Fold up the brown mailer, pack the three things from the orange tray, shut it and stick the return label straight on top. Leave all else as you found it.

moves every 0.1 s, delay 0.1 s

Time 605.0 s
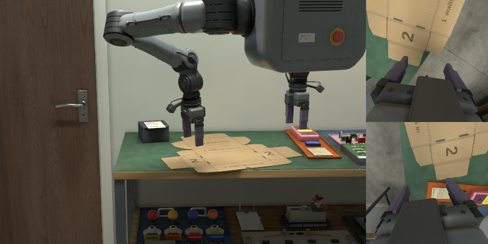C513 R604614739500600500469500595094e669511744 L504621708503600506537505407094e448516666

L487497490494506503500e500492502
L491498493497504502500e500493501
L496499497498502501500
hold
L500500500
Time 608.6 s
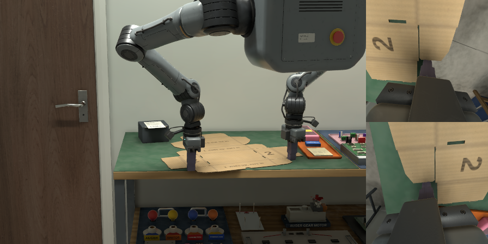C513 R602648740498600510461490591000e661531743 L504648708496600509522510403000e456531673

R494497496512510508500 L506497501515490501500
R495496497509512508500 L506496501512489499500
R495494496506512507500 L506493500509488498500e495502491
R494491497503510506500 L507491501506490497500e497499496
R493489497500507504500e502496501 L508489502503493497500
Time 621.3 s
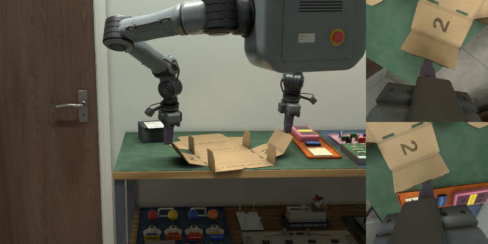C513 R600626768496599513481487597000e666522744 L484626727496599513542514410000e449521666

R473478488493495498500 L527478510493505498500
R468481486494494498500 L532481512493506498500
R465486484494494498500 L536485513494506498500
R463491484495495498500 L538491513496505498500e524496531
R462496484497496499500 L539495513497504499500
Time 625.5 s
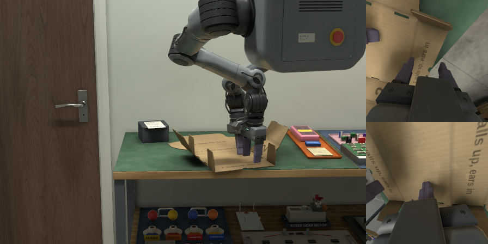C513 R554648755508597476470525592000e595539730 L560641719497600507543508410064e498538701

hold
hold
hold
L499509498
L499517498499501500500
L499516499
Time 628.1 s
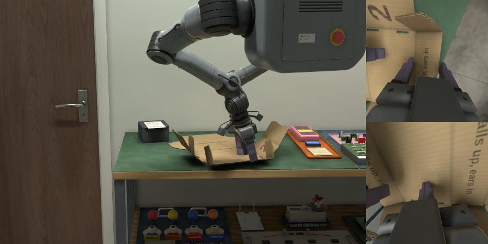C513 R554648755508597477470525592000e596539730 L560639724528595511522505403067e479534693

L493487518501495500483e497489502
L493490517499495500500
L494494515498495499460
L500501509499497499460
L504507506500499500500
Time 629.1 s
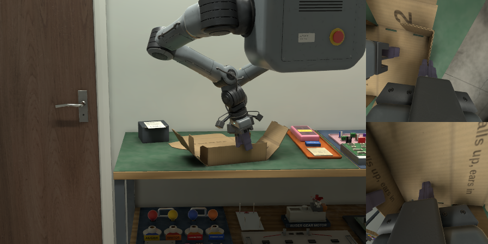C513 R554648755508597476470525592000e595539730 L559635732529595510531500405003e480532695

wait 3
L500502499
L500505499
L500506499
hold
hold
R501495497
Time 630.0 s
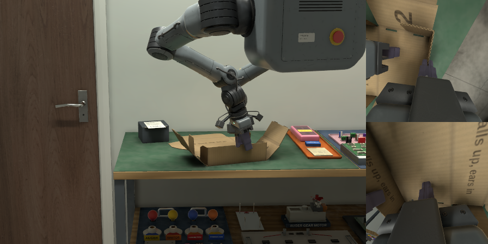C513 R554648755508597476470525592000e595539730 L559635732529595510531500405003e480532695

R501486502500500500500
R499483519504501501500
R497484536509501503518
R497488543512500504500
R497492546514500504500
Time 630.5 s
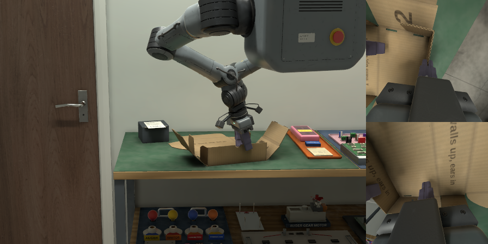C513 R553640768504599488470513594000e599533735 L559635732529595510531500405003e480532695

R496495547514500505500
R497495548514500505500
R499495548513500504500
R502497544512500504500
R511499530509500502500
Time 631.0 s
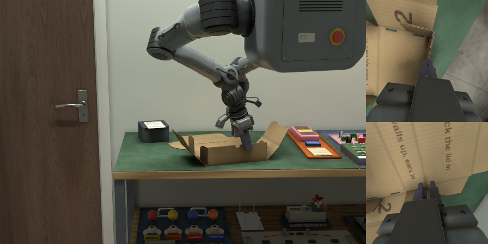C513 R552637794496599512470487594018e598534734 L559635732529595510531500405003e480532695

R520500516505500501500
R516499500
R509497489
R504494485502500501500
R505491485504500501500e528484514
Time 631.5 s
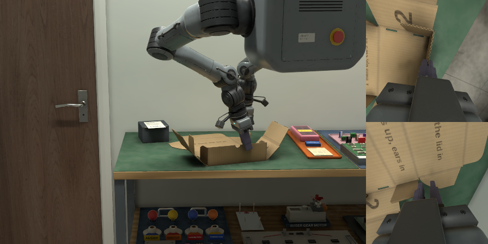C513 R559636794494598519470481593017e613529743 L559635732529595510531500405003e480532695

R505488483504500501500
R506488479505500502500
R506489476505500502500
R506492475505500501500
R506496474504499501500
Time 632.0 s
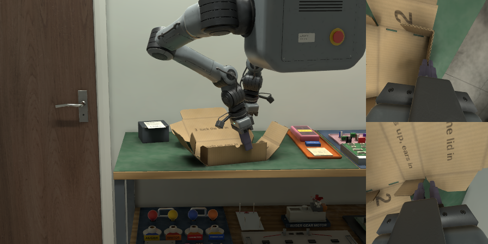C513 R561628785491595531471468590017e628521748 L559635732530595510531500405003e480532695

R507499473504499502500
R507503472503500501500e511499501
R508507471e507499501
R508511472499500500500
R508513474498500499500
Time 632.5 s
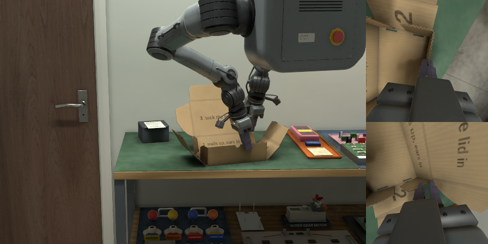C513 R565627772488592537472461588017e635520749 L559635732530595510531500405003e480533695

R508513477493500498500
R508510480488499496500
R508506483486499495500
R507503484486500495500
R507503483486500495500
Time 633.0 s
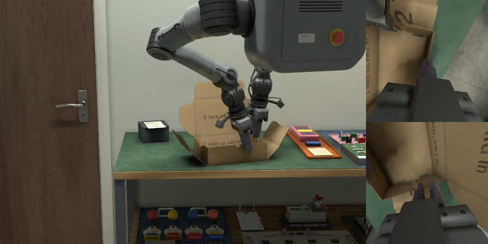C513 R569630762494598518470481593018e635522748 L559635732530595510531500405003e480533695

R506503483486500496500
R505503486488500497500
R504503490492500497500
R502503494496500498500
R501503497
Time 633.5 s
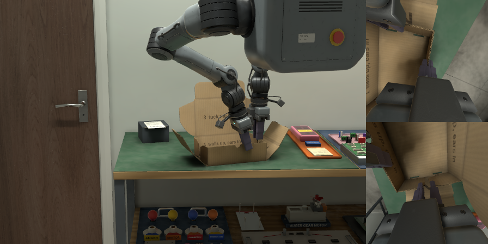C513 R571631756500600501469499595018e633523748 L559635732530595510531500405003e480532695

R501504499
R501505499
hold
hold
R500503501
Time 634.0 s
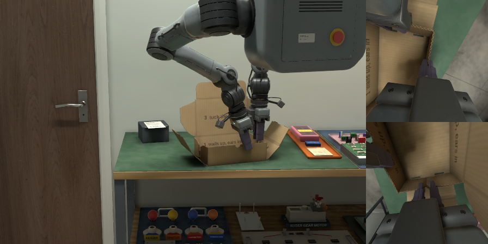C513 R571632755500600500469500595018e633523748 L559635732530595510531500405003e480532695

hold
hold
R500502501500500500500 L500504498
L500501498499500500521
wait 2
R500502501
L500501499
L500500500500500500500
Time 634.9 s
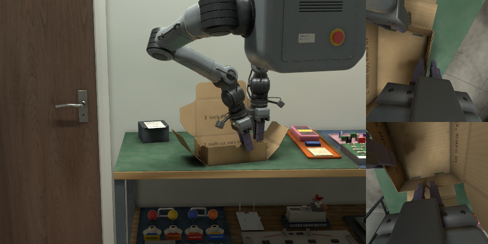C513 R571632755500600500469500595018e633523748 L559635731530595509531500405024e480533695

L500497500
R498502500 L500487500
R496502500 L498476500500499500500
R494502499 L491471500501495499500e485482496
R492503498 L483472499501490498486
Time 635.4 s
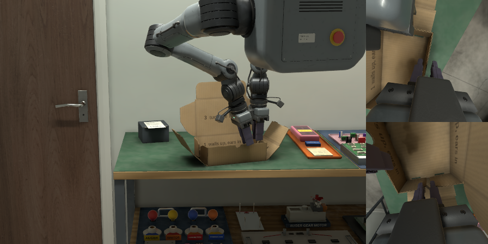C513 R570632755500600500469500595018e631524748 L557626731530595511534500406024e476527694

R491503498 L478477499501486498500
R492503498e491499499 L476482499502483497500
R495504499 L474483499502482497500
R497505499500500500494 L472483499502482497500
R500505499 L472484499502482497500
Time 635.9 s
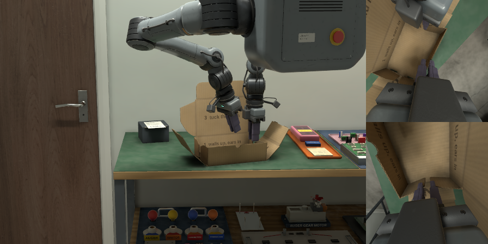C513 R566632754500600500469500595018e628523747 L543615731529593524562501421009e461523682

R500505499 L472485498502482497500
R500506499 L471489498500482496500e479493475
R501506499 L471492498498483495500
L470496498495485494500
R501504500 L470500496492486492500
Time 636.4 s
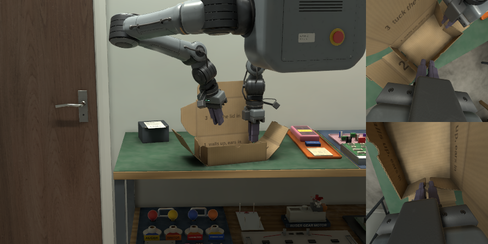C513 R566633754500600500469500595012e628524747 L527609730527591531584493446009e450520668

L470502496490486491500
L470503497490486491500
L470503498491486491500
L469504497491487492500e492497483
L469504497491487492500e493496484
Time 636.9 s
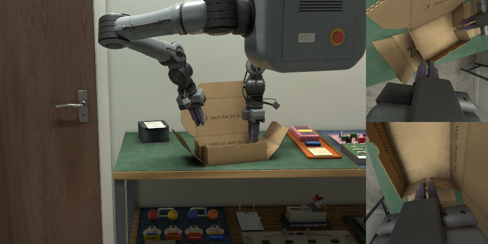C513 R566633754500600500469500595012e627524747 L510610728536590523592471473009e444519656

L470503498491486491500e495499487
L470504498491486491500
L470504498491486491500
L470503497490486492500
L470503498490487492500
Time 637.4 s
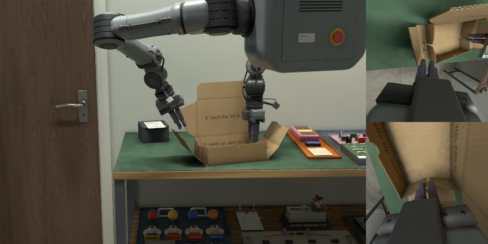C513 R566633754500600500469500595012e627524747 L493612727545587518588453505009e442519649

L473506498491487491500
L477510497492487492500
L477523496495492493500
L479536496499497495500
L490537498e506514509
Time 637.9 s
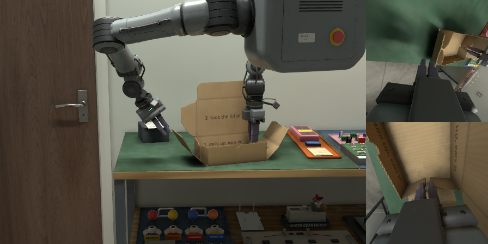C513 R566633754500600500469500595012e627524747 L479622725555582517578443526009e443525649

L501528501501500500500
L504515501
hold
hold
hold
hold
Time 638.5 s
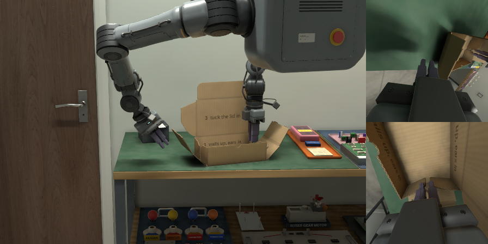C513 R566633754500600500469500595012e627524747 L480630726555582518578443525009e444528651

hold
L500500500
L500500501
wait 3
L510499502500500500531
L520497505500500500540
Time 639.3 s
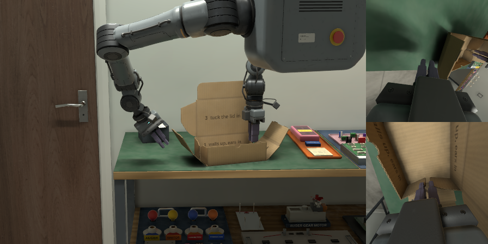C513 R566633754500600500469500595012e627524747 L480630726554582518578443525009e444528652

L529492509500500500540
L534488511500500500540
L537488511500501500539
L538490511e506501515
L536495511e507501516
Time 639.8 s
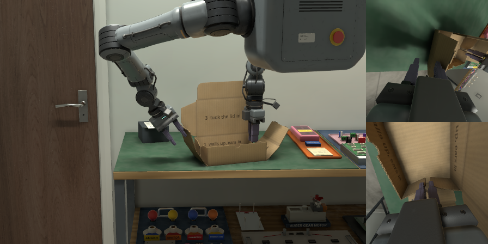C513 R566633754500600500469500595012e627524747 L498625732555582517578443525049e446529657

L533501510
L528507508499500501500
L524511506499500502500
L520516505498500505500
L517519504497500508500
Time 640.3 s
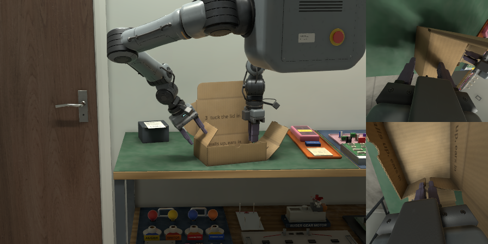C513 R566633754500600500469500595012e627524747 L513627737552584517580445526057e452533666

L514518503496500512500
L510516502495500516500
L507513501495500517500e522497531
L504511500494500517500
L501510500494500517500
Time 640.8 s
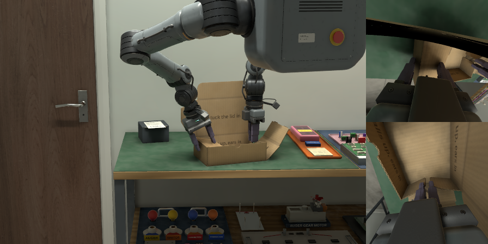C513 R566633754500600500469500595012e627524747 L519635739529595509591470529058e463533680

L501511500495500517500
L500513499495501516500
L498515498495500514500
L493516497497500509500
L490516496
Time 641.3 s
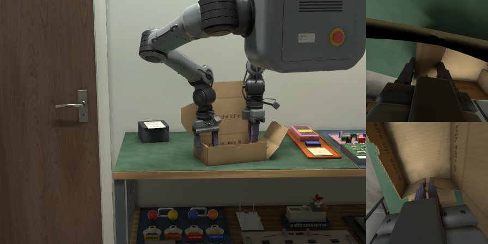C513 R566633754500600500469500595012e627524747 L519642739501600500595499531058e476535691

L489513496
L491508496500500500480
L494504497
L497501498500500500464
L499499499
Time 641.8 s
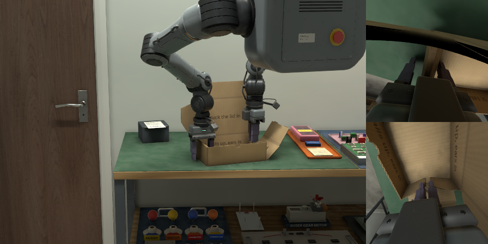C513 R566633754500600500469500595012e627524747 L514646737500600500595500531058e475537689

L499498499500500500460
L499498499500500500461
L497498499
hold
hold
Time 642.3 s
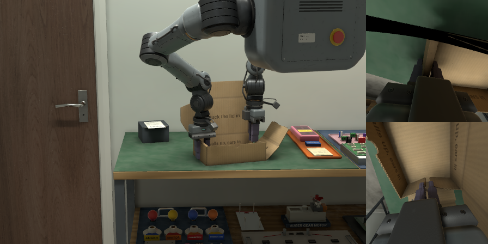C513 R566633754500600500469500595012e627524747 L514645737501600500595499531017e474536689

L501500500
L501500500499500501492
hold
hold
hold
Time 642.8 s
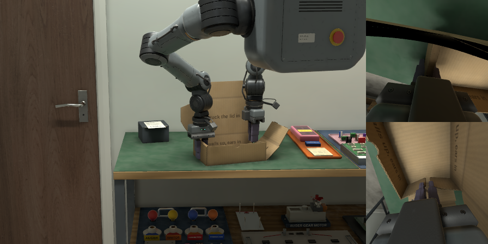C513 R566633754500600500469500595012e627524747 L514646737501600500595500531015e474536689

L502499500
hold
L502499500
hold
hold
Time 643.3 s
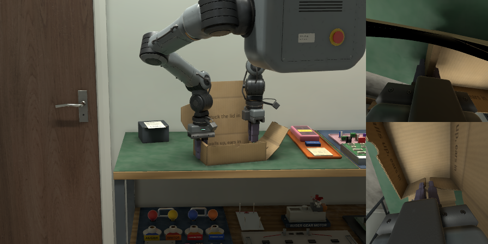C513 R566633754500600500469500595012e627524747 L514645737500600499595500531014e474536689

L502504501
L502509501
L503511500e505503502
L503513500
hold
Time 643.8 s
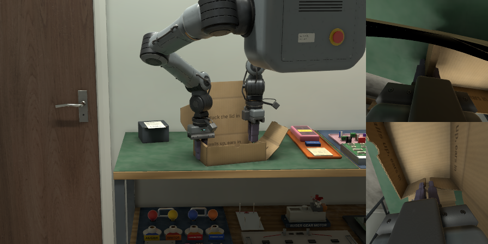C513 R566633754500600500469500595012e627524747 L513646737500600500595500531014e475536690

L503512499
hold
L503511499500500500500
hold
hold
L503512499
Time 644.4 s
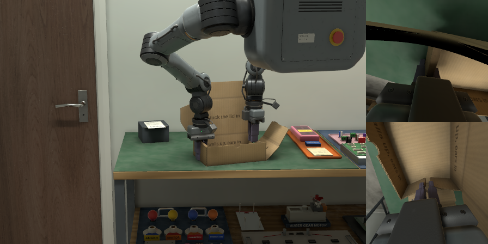C513 R566633754500600500469500595012e627524747 L513647737500600500595500530014e475536690

L503513499
hold
hold
R503491500 L502507499500500499492
R503479501500501501500 L501504499
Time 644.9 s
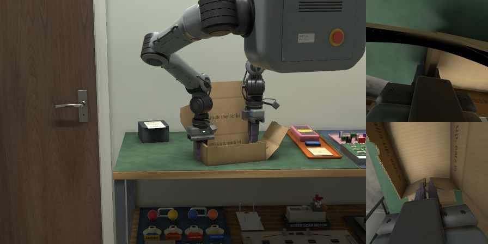C513 R566632753500600500469500595012e628523747 L513648737500600500595500530013e475537690

R505475502500505503500 L500503499
R507477502500509505503
R507482502500512507503
R506488501500515509503 L501503499
R507490501500516509503
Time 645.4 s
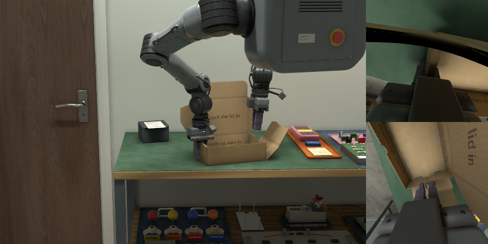C513 R569621755489599501488498599015e643519749 L513648737500600500595500530013e475537689

R508490501500515509495e532499497
R508490502500515509500e532497496
R509490503500515509500
R510491503500515509500
R511493503499515509500
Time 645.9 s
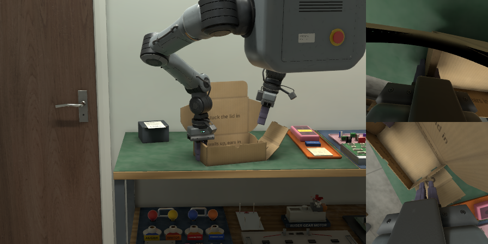C513 R574615756473596507518498598010e661519746 L513648737500600500595500530013e475537689

R512495504497515507500
R512496504494515506500
R512497503491514505500
R514498503489514503500
R515499504489514502500
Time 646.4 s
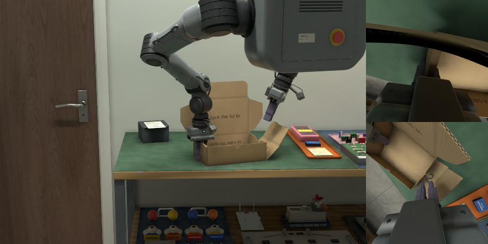C513 R581612758465594503544513589010e673520741 L513648737500600500595500530013e475537689

R515500505489513503500
R515500505489513503500
R515501505489514503500
R515501505489514503500e511500494
R515501505489513503500e511499494
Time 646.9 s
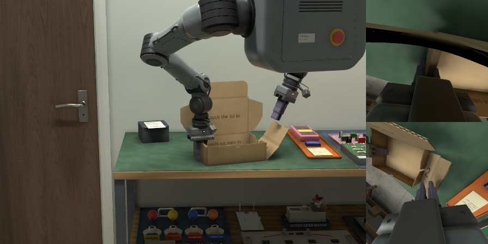C513 R589612761460591493564533569010e680521738 L513648737500600500595500530013e475537689

R515501505489513503500e510500494
R515502505489514502500
R514502505489514502500
R513502504489513503500
R511502504489513503500
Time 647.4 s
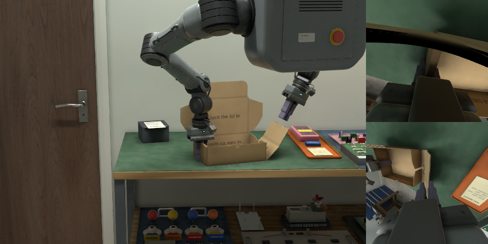C513 R597613764452587486577549541010e686522734 L513648737500600500595500530013e475537689

R512506504489513503500
R516519506493508504500
R519531506497503504500
R510532503
R499526500
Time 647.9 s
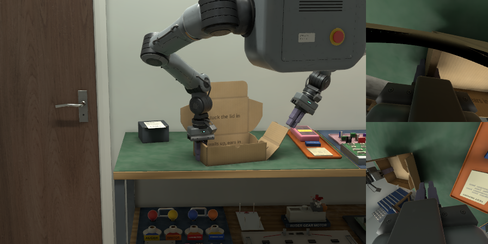C513 R604624766445582482578557525010e687528732 L513648737500600500595500530013e475537689

R496515499500500500500
R499505499
hold
hold
R491500497500500500530
R481499493500500500540
